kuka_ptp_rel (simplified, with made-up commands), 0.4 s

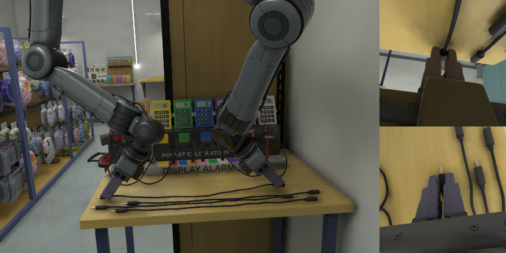R joints 35 29 -105 73 6 -69 -50, 419 -242 829, 54 -40 -74, -62 -79 -2, 10. L joints -15 2 -51 74 -5 -98 21, 37 43 823, -48 36 -80, -61 -79 1, 10. Torso joints 669. Base. Camera -306 -734 1185, 62 75 -22, 76 -65 -4

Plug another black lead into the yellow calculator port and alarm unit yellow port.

R: PTP_REL {A1 -9.99, A2 5.61, A3 25.44, A4 14.45, A5 -14.46, A6 -1.09, A7 3.23}
R: GRIP(0.4)
L: PTP_REL {A1 -5.09, A2 10.43, A3 -1.00, A4 19.79, A5 -3.49, A6 3.39, A7 -3.36}
L: GRIP(0.2)
